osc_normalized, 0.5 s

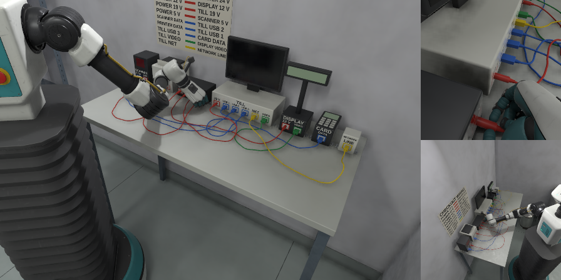R 375 -610 18, 47 -18 -87, -65 -73 -20, 3, tips 17 33 106, 18 58 108, 6 43 74, -10 40 66, -21 39 59. Base. Camera -853 -445 695, 79 -14 -59, -16 -99 3

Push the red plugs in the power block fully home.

[0.000, 0.000, 0.000, 0.000, 0.000, 0.000, 1.00, 0.006, 0.043, -0.016, 0.008, -0.042, -0.017, 0.001, 0.000, -0.027, 0.001, 0.000, -0.029, 0.006, 0.006, -0.032, 0.000, 0.000, 0.000]
